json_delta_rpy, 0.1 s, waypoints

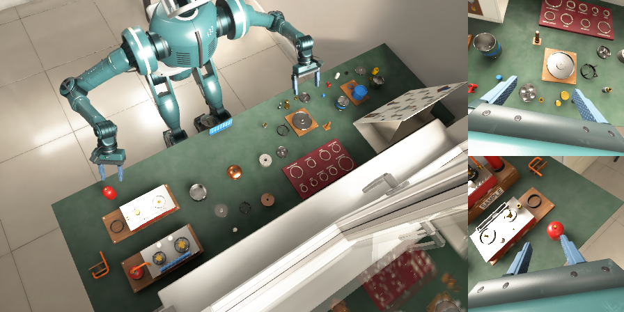R 381 -521 110, 50 -31 -81, -54 -84 -1, 57. L 407 429 125, 57 -5 -82, -8 -100 0, 110. Base. Camera 915 -411 1299, -29 28 -92, 52 85 9

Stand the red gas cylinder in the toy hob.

{"right": {"position": {"x": -10.3, "y": -17.1, "z": -12.0}, "rotation": {"roll": -0.3, "pitch": 0.4, "yaw": -4.0}}, "left": {"position": {"x": 0.3, "y": 0.5, "z": -0.9}, "rotation": {"roll": 0.1, "pitch": 0.0, "yaw": -0.1}}, "base": {"forward": -0.3, "left": -0.3, "turn_left": 0.0}}
